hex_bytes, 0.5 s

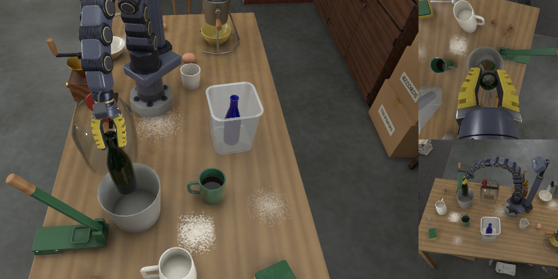R -221 583 483, 6 89 -45, -99 -1 -13, 22. Camera 915, 0 77 64, 100 0 0

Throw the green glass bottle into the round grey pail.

7158009C88027F8800D6C
